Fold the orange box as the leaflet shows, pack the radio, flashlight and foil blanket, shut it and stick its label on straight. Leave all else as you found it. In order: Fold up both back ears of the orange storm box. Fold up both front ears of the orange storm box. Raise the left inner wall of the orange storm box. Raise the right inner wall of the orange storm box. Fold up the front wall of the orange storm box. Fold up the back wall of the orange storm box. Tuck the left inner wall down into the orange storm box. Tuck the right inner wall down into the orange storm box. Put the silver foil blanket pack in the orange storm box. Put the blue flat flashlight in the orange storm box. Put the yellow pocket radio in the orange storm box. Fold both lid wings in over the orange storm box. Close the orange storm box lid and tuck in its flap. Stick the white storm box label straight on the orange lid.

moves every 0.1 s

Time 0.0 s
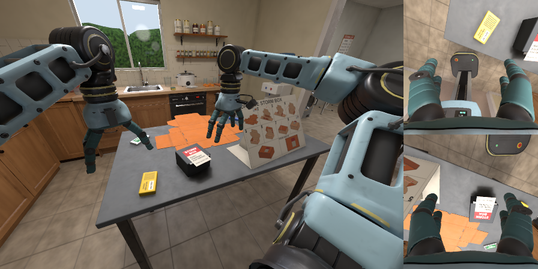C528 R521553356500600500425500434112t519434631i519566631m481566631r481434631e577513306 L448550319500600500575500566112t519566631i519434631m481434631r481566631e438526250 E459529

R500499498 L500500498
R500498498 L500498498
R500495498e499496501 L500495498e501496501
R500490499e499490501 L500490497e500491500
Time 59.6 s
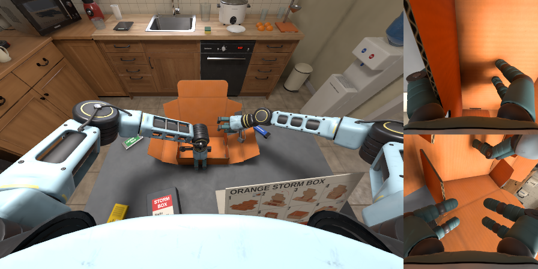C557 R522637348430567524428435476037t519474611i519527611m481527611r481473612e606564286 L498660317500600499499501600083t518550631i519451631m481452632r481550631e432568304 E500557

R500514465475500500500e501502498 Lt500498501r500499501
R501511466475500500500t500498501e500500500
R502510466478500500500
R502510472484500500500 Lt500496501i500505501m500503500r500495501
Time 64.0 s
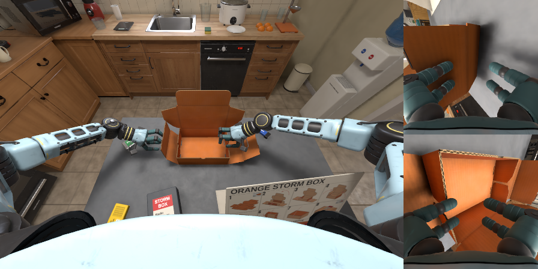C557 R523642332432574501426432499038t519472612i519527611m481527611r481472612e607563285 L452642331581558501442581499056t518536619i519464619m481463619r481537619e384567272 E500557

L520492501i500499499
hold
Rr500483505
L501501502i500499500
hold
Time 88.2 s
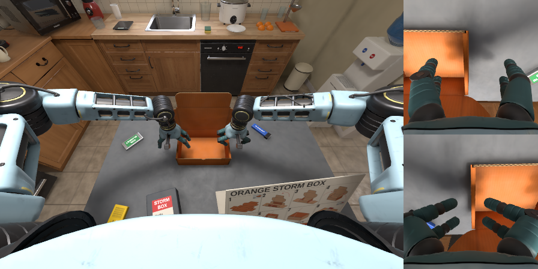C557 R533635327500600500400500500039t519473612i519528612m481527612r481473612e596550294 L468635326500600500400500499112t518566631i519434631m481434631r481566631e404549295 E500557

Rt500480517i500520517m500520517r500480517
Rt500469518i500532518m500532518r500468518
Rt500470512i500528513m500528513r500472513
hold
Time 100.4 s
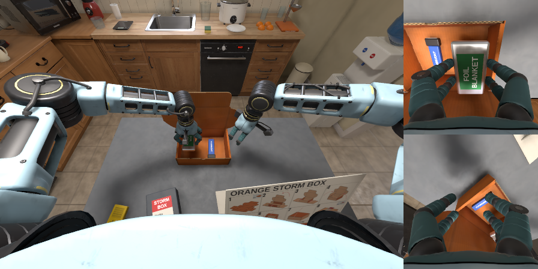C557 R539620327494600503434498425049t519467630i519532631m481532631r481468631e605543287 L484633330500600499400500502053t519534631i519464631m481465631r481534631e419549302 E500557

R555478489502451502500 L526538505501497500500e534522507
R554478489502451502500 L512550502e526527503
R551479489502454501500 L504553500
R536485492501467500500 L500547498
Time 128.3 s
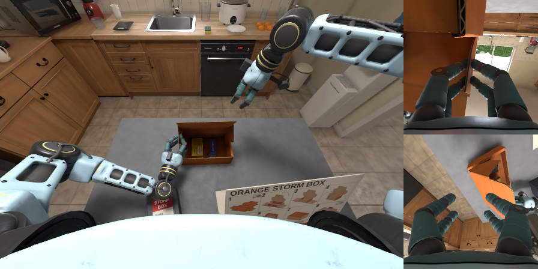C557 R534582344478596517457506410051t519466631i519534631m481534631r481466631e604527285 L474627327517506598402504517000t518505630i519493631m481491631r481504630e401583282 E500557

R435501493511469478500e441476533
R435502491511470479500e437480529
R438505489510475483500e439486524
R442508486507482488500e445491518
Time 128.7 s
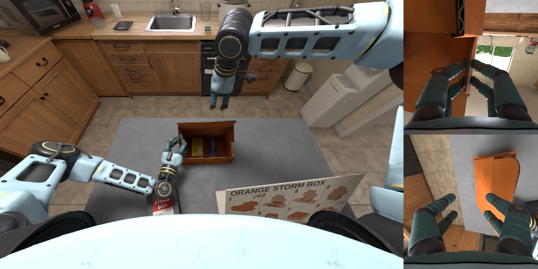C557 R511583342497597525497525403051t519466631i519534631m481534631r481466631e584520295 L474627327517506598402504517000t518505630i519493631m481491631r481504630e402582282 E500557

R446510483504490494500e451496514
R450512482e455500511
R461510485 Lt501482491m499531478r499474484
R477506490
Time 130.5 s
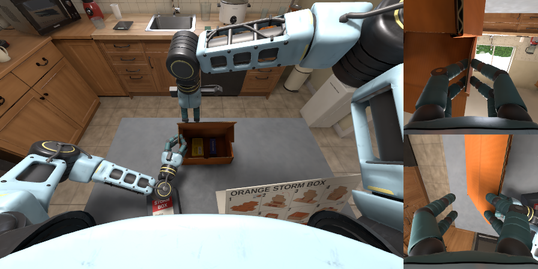C557 R490589332499597523502523403051t519466631i519533631m481534631r481466631e563520300 L474627327518506598402504517000t519506630i519493631m481491631r481504630e402582282 E500557

R498519479
R501521481
R501524484i500502500m500502500
R501526487503500500500i500504500e495503502
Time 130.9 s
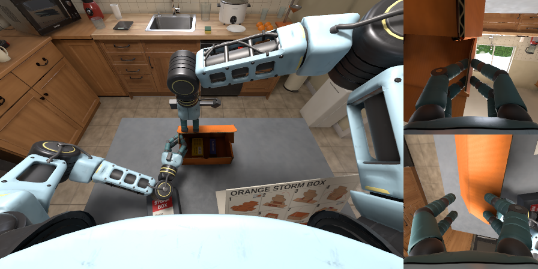C557 R490596326499597522502522403049t519466631i519531631m481532631r481466631e563522301 L474627327518506598402504517000t519506630i519493631m481491630r481504630e402583282 E500557

R501524489515500500500m500504500
R501522490526500500500i500505500
R501521493525500500500m500504501 Lt500482490m499532477r499475485
R501521498i500504501
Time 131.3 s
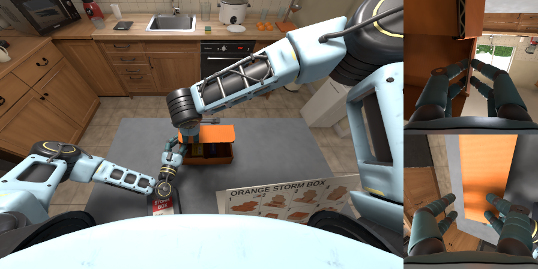C557 R490603324500590544501544410052t519466631i519534631m481534631r481466631e559519300 L474628327518506598402504517000t519506630i519493631m481491630r481504630e402583282 E500557

R501516501
R501510502
hold
Ri500502500
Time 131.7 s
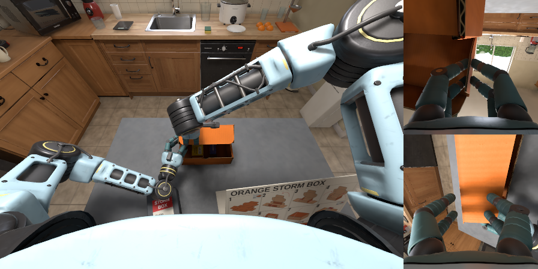C557 R490607325499589546501546411053t519466631i519535631m481534631r481466631e557520300 L474628327517506598402504517000t519506630i519493631m481491630r481504630e402583282 E500557

Ri500501500
hold
Lt500490496i500516492m500518491r500487494
R500500500 Lt500499500i500499500m500499500r500499500
Ri500500501 Lt500502500i500498500m500498500r500502500
Rm500504500 Lt500504500i500496500m500496500r500504500
Ri500499500 L499499490t500510499i500492499m500492499r500512499e495504493
L496498474t500511500i500492500m500491500r500513500e489509483
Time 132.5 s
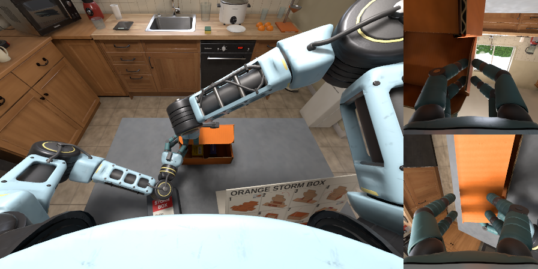C557 R489607325499589546501546411053t519466631i519535632m481536631r481466631e556520300 L474627326518506598402505517006t518511631i519488631m481486631r481509631e401583282 E500557

Rm500499500 L495498467t500507500i500494500m500496500r500509500e485515472
Ri500499500 Le483518463
Rm500498500 L499499488e484520457
R501500501i500499500m500498500 Le486521453
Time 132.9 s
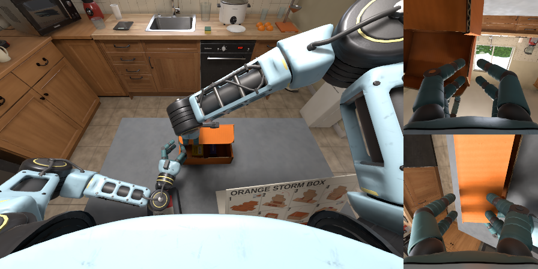C557 R490607325499589546502546411053t519466631i519535631m481536631r481466631e557521301 L473627318517506598402505517019t519518631i519483631m481482631r481517631e396588271 E500557

Ri500499500m500498500 Le489520452
L500500499e493518452
Rm500498500 L500500499e496517452
Ri500499500m500497500 Le500516452
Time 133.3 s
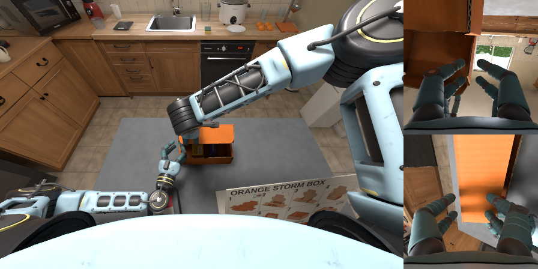C557 R490607325499589546502546411052t519466631i519535631m481535631r481466631e557521301 L473627318517506598402505517019t519518631i519483631m481482631r481518631e393595255 E500557

Le504516451
Ri500499500 Le508515450
L501500499500500500500e512514448
Le517513447
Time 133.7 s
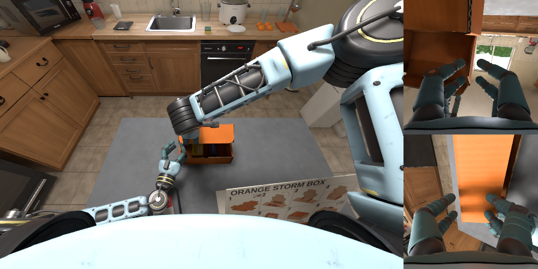C557 R490607325499589546502546411052t519466631i519534631m481534631r481466631e557521301 L473627318518506598402504517019t519518631i519483631m481482631r481518631e396600238 E500557

Le522512446
Le528510445
Le535508444
Le541506445
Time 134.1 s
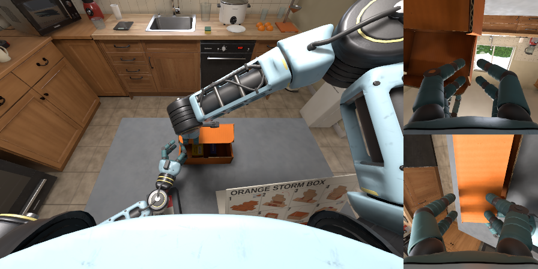C557 R490607325499589546501546411051t519466631i519534631m481534631r481466631e557521301 L473627319518506598402505518019t519518631i519483631m481482631r481518631e404604220 E500557

L500500499500500500500e547504448
Le551501453
L499500499t500503500i500497499m500497500r500503500e552498459
Ri500501500 L493502499496506505500t500515500i500485499m500485500r500515500e541492464
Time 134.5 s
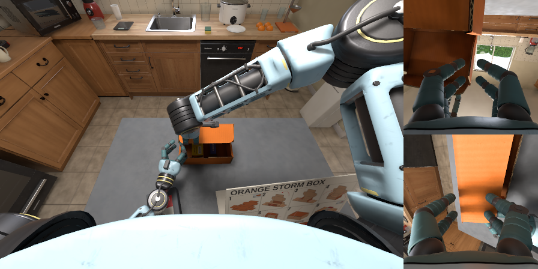C557 R489607325499589546501546411051t519466631i519533631m481534631r481466631e557521301 L473627319518506598402505518019t519518631i519483631m481482631r481518631e421605204 E500557

Rm500499501 L485503499492516511500t500519500i500481500m500481500r500519500e547487464
L478503497489526516500t500515500e548489472
L472506494485532520500e527497490
L470510495482535523500e489508514
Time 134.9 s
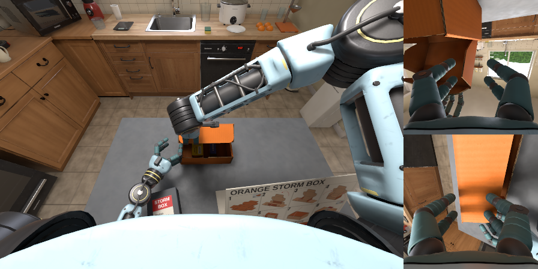C557 R489606325499589546501547411052t519466631i519534631m481533632r481466631e556521301 L467628318539520590409493541055t519536631i519465631m481465631r481535631e434602195 E500557

L472512500480536525500
L478511509480536525500
L489508517480537526500
L498505523480537526500
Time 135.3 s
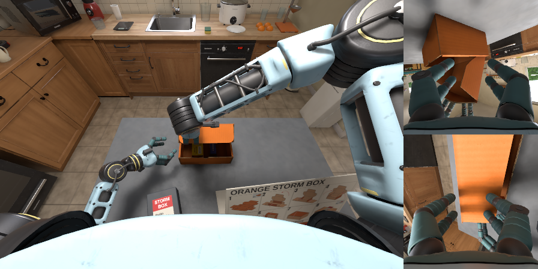C557 R490607325499588547502547412052t519466631i519534631m481533632r481466631e557521301 L461632320561552560438484577057t519537631i519464631m481463631r481537631e418608211 E500557

Rm500500499 L504504526481537526500
R501501500m500501499 L508504526481536526500
L511505524481536525500
L513507519484531522500
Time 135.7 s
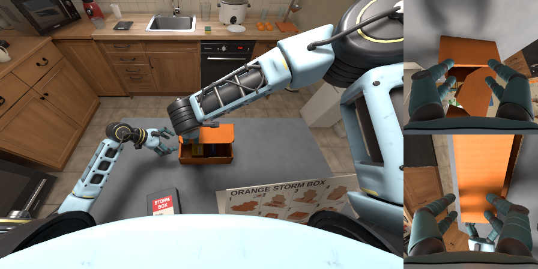C557 R490607325499589547502547412052t519466631i519534631m481534631r481466631e557521301 L463635326561576524474490596057t519537631i519463631m481463631r481537631e407607246 E500557

L515511512490520515500
L515513505495510508500
L511515500
L507516499
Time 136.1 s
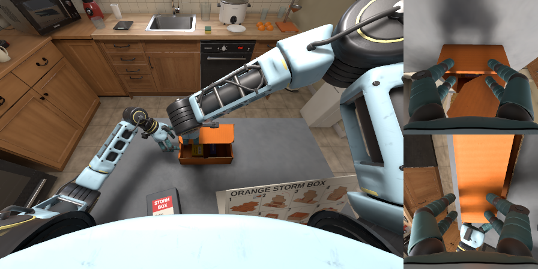C557 R490607325500588547501547412052t519466631i519534631m481534631r481466631e556520300 L467640330550587501498500600057t519537631i519463631m481463631r481537631e410605260 E500557

Rm500501501 L504516499e506505497
L503515499
hold
Lr500500501
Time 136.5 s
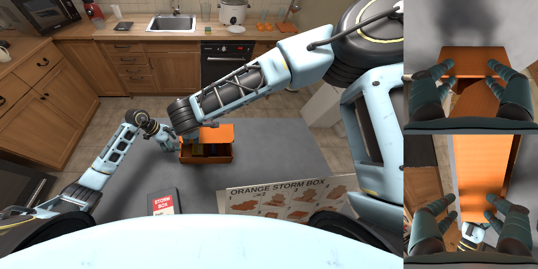C557 R490607326499588547502547412052t519466631i519534631m481533631r481466631e557521302 L468642331551586502498499600057t519537631i519463631m481464630r481537630e411606261 E500557

Lm500499502
Lr500500502
hold
Rm500502500
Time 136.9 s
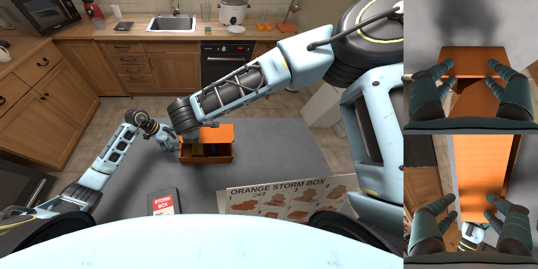C557 R490607326499588547502547412052t519466631i519534631m481534631r481466631e557521302 L468642331551586502498499600057t519537631i519463631m481463630r481537630e411606261 E500557

R501504500503500500500
R501509498506500500500 Lm500500502r500501502
R501515497508500501500
R501520497509501501500e482503500
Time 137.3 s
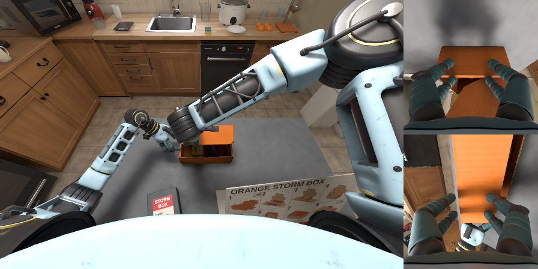C557 R490609325499586551501551414052t519466631i519534631m481534631r481466631e555521302 L468642331551586502498499600057t519537631i519463631m481463631r481537631e411606261 E500557

R502525499501500500500e488509503 L504512499r500501502
R502530503490500500500 Lm500499502
R502533506482500500500
R502534507481500500500m500503500
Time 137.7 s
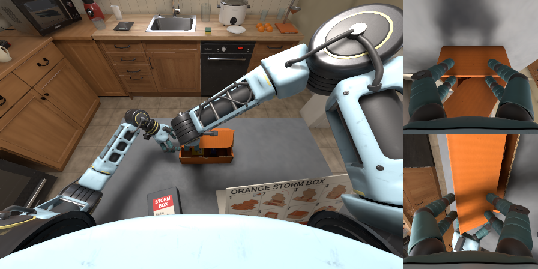C557 R490619325499590543501543410052t519466631i519534631m481534631r481466631e554526304 L468642331551586502498499600057t519537631i519463631m481463631r481537632e412606261 E500557

R502532505m500502501 Lr500501501
R502529501497500500500
R502526497506500500500i500499500
R502523495512500500500
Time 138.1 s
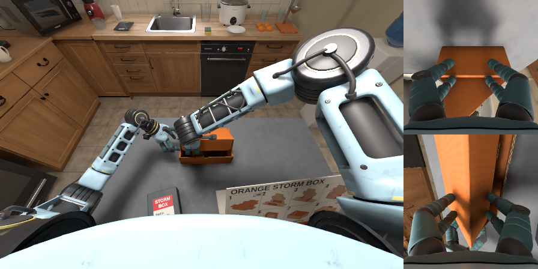C557 R490629324500592540501540408054t519466631i519536631m481537632r481466631e553533305 L468642331551586502498499600057t519537631i519463631m481463631r481537632e412606261 E500557

R501522493516500500500m500498500 Lr500502501
R501521494518500501500i500499500m500500499
R501516496514500501500t500504500i500493500m500494499r500507500e482513499
Rt500506500i500490499m500491499r500510499e492510500 Lm500498501
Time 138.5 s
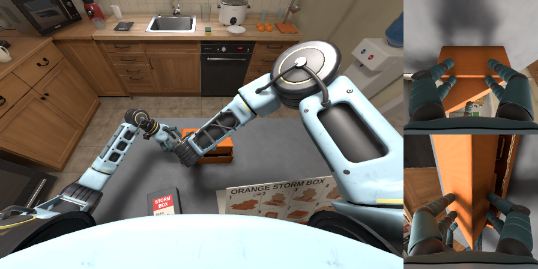C557 R490634322500584554501554416054t519466631i519536631m481537631r481466631e546536305 L468642331551586501498499600057t519537631i519463631m481464631r481537631e412606261 E500557

hold
hold
R501501501i500493499 Lr500502500
Rt500503499i500496499m500497499r500506499
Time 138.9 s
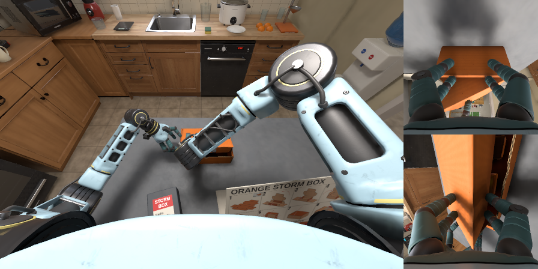C557 R490634322500583556501556417049t519468631i519532631m481533631r481468631e545537305 L468642331551586501498499600057t519537631i519463631m481463631r481537631e412606261 E500557

Rt500502500i500498500m500499500r500504500
R501501500496499500500t500501500i500499500r500502500
R502502497487499500500t500501500i500499500m500499500r500501500
R502502494478498500500t500499500i500501500m500501500r500499500 Lm500498501
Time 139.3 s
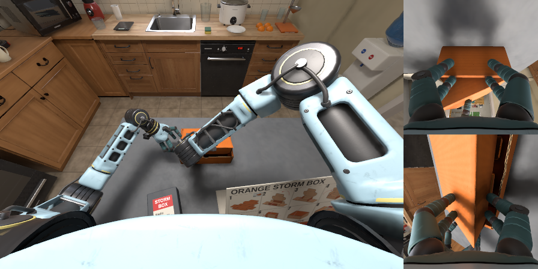C557 R490635321500587550502550413052t519466631i519534631m481535631r481466631e546537305 L468642331551586501498500600057t519537631i519463631m481463631r481537631e412606261 E500557

R502502491472499500500t500497500i500503500m500503500r500497500
R502503489471499500500t500493500i500507500m500507500r500494500 Lr500502502
R501504487474500501500t500489500i500511500m500512500r500490500
R501505487478500501500t500489500i500509500m500509500r500490500 Lr500503502
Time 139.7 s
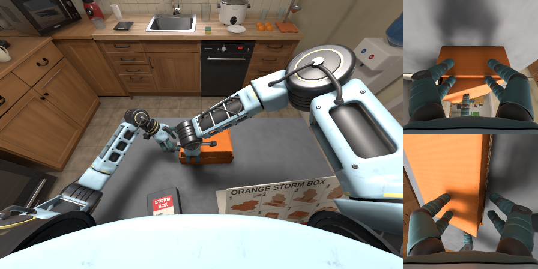C557 R490636316500598521502521402071t519455631i519542631m481543631r481454631e553539306 L468642331551586501498499600057t519537631i519463631m481462631r481536631e412606261 E500557

R501507488482500500500t500492500m500505500
R501509490484500500500i500502500 Lr500504502
R501511492487500500500t500504500i500494500m500495500r500506500
R501510495490500500500t500515500i500481499m500482499r500521500
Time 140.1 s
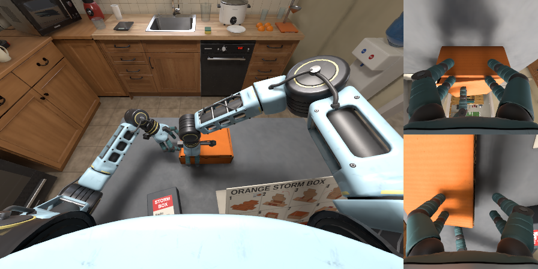C557 R490639313500600504502504400077t519450631i519543631m481544631r481450631e556544307 L468642331551586502498499600057t519537631i519463631m481462631r481536631e412606261 E500557

Rt500524499i500469496m500470496r500535497
R502504499t500525498i500471495m500470495r500536495 Lm500499502r500505501
R502502500498500500500t500510499i500490498m500489498r500518498
Rt500497501i500508502m500507502r500497501
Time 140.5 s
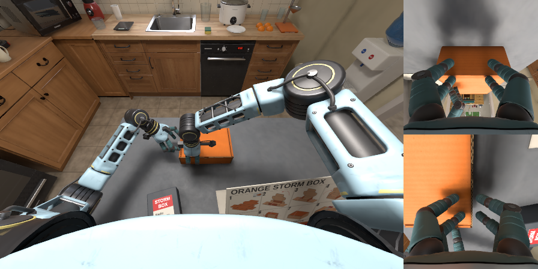C557 R490640312500600500502500400029t519472630i519517628m481518628r481481628e556546307 L468642331551586501498499600057t519537631i519463631m481463631r481536631e412606261 E500557

Rt500491502i500519503m500519503r500483503
Rt500479501i500526502m500526502r500474502 Lr500505501
Rt500478500
Rt500480499r500486500
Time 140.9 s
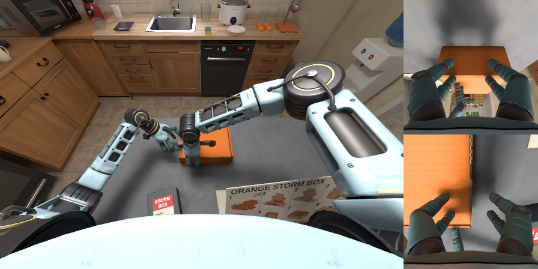C557 R490640312500600500502500400068t519455631i519540631m481540631r481461631e556546307 L468642331551586501498500600057t519537631i519463631m481464631r481537631e412606261 E500557

Rt500494499i500506500r500491500
Ri500498500m500499500r500498500 Lt500499500i500501500m500500501r500503501
R505489502t500506500i500494500m500495500r500504500e502490500 L502509499t500488500i500512500m500512500r500489500
R509469504t500507501i500495500e512478499 L500504499r500488500e500500498
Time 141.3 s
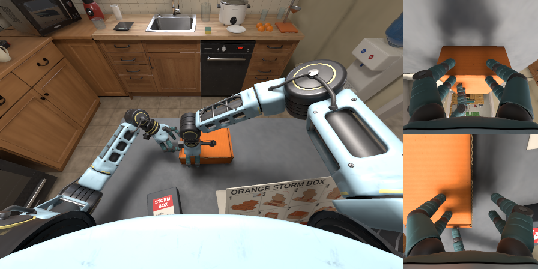C557 R491638312500600500502500400074t519451630i519541631m481542631r481456631e556546307 L467642331551586501498500600047t519531631i519468631m481464631r481536631e412607260 E500557

R520456507499506501500t500507501i500495500m500495500r500505500e528471497 L497499499499496499500t500488500i500512500
R533453509497516503500t500506500i500495500m500495500r500505500e544473494 L495493498497491494500t500495500i500506500m500512500r500488500
R545455511495526505500t500505500i500495500m500495500r500505500e557475489 L493488497495483488500t500497500i500505499m500504499r500496499
R550457511493534506500t500505500i500495500m500495500r500505500e565479483 L491485495494477483500t500489497i500517495m500514496r500487496
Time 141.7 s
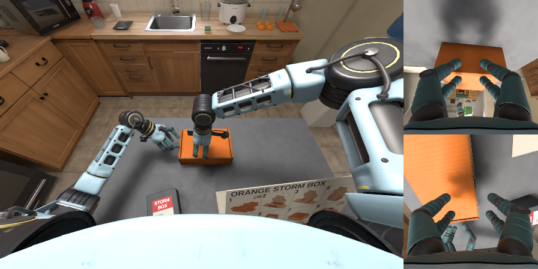C557 R499625314497600498488497401063t519457631i519537631m481537631r481461631e569536304 L466640329556583503490503599031t519523631i519476631m481475631r481526631e410607256 E500557

R552459511492538507500t500505500i500495500m500495500r500505500e565484478 L489487492493473479500t500483494i500526490m500523491r500477492
R552460512492539507500t500505500i500495500m500495500r500505500e563488473 L488488490492471477500t500498499i500504499m500506499r500495499
R552461513492540507500t500505500i500495500m500495500r500505500e560490468 L488490488492471477500t500508502i500489503m500494502r500505502
R553461514492540507500t500505500i500495500m500495500r500505500e556493464 L488492487491471477500t500511504r500511504
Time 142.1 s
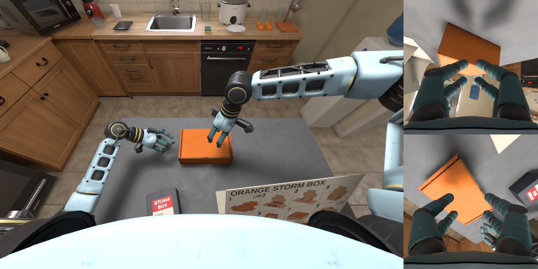C557 R516611319486599493447486416052t519463631i519532631m481532631r481466631e590531296 L462636327572567518461518590012t519516629i519488628m481486628r481515628e410610243 E500557

R553461513492540507500t500505500i500495500m500495500r500505500e551496462 L489494486491471476500
R553460513492540507500t500505500i500495500m500495500r500505500e546497460 L489495485491470476500t500502501
R553460512492540507500t500505500i500495500m500495500r500505500 L489495483492470476500
R552461512491540507500t500505500i500495500m500495500r500505500 L489496483492470477500
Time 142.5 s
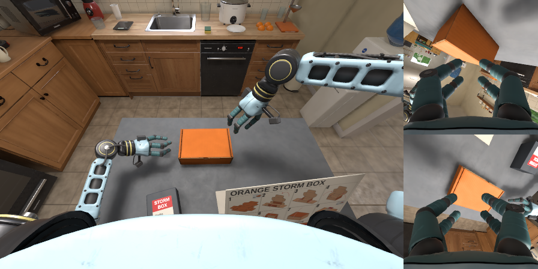C557 R535596325472596494415473455040t519470631i519526631m481526631r481472631e607529282 L458633323579546541440543567028t519522631i519478631m481478631r481522631e417612226 E500557

R552461512492540507500t500505500i500495500m500495500r500505500 L490496483492471476500
R552461513492540507500t500505500i500495500m500495500r500505500 L491497483492471476500
R541469510493532506500t500505500i500495500m500495500r500505500 L491497483492471476500e546492457
R525481506t500505500i500495500m500495500r500505500 L491496483491470477500
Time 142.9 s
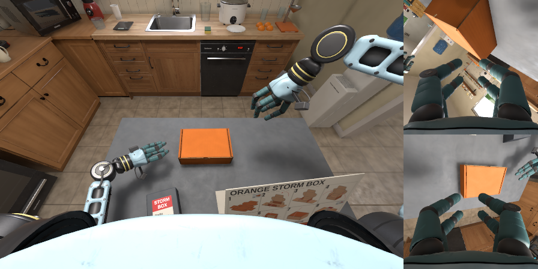C557 R550584329463593499407463495028t519476631i519520631m481521631r481478631e617532270 L455631318571530563436566541029t519522631i519478631m481478631r481522631e429610210 E500557

Rt500505500i500495500m500495500r500505500 L491496483491470477500
Rt500505500i500495500m500495500r500505500 L491496483492470476500
R500499499500501500500t500505500i500495500m500495500r500505500 L491496484492471476500e543477468
Rt500505500i500495500m500495500r500505500 L491496483492471476500e535473469
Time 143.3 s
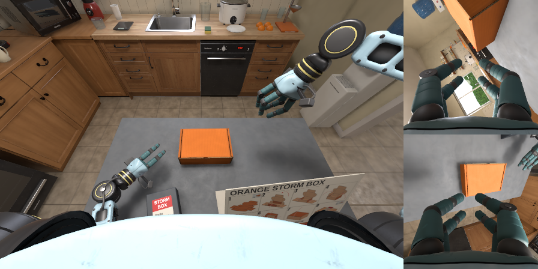C557 R552583330463593499407463499018t519481631i519515631m481516631r481483631e618532268 L452630313555521581446583515029t519522631i519478631m481478631r481522631e445604198 E500557

Rt500505500i500495500m500495500r500505500 L492495484492471476500e523470468
Rt500505500i500495500m500495500r500505500 L492495484492471477500e514469469
R499500499t500505500i500495500m500495500r500505500 L492495484492471477500e507468470
Rt500505500i500495500m500495500r500505500 L491495484492470476500e504468473
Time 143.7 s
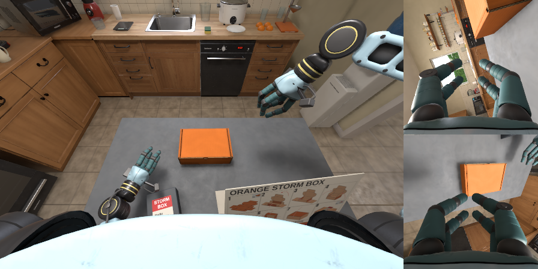C557 R552583330462593500407462499005t519488631i519509631m481510631r481489631e618532268 L448627308527518595473596490029t519522631i519477631m481478631r481522631e451594187 E500557

Rt500505500i500495500m500495500r500505500 L492494484492470476500e505469477
Rt500505500i500496500m500495500r500505500 L492495484491471476500e511471482
Rt500505500i500497500r500505500 L494496487493477481500e515478488
Rt500502499i500498499m500498499r500503499 L496498492496486489500e512487494
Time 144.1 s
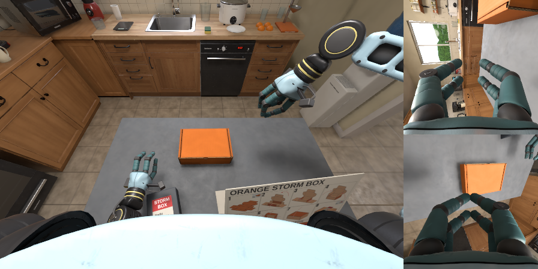C557 R552583330462593500407462499000t519493632i519506632m481506632r481493632e618532268 L446626304502523597503597477029t519522631i519477631m481478631r481522631e454584181 E500557

Rt500507497i500488495m500488495r500512495 Le507495498
Rt500504498i500493497m500493497r500507497
hold
hold
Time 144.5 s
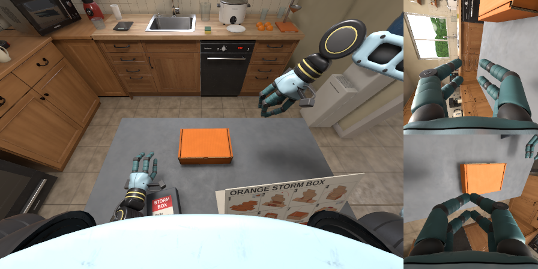C557 R552583330462593500407462499000t519493631i519505631m481505631r481493631e618532268 L446626303500523597505597477029t519522631i519477631m481478631r481522631e456583180 E500557

Rt500503499r500506498
hold
R498499499m500495498r500505498 L498499499
R497499499r500505497 L498499498
Ri500495497
Rm500495497
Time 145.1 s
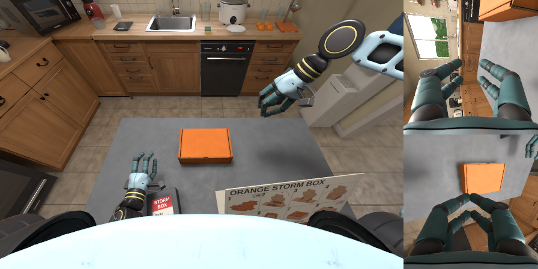C557 R551583330462593500407462500000t519493631i519505631m481506631r481493631e617532269 L445625303500523597505597477029t519522631i519477631m481478631r481522631e455582180 E500557

Rt500503499i500495498
hold
Ri500495498
Rt500502499
Rm500496498r500504498 Le494501499
Le489501498
Ri500496498
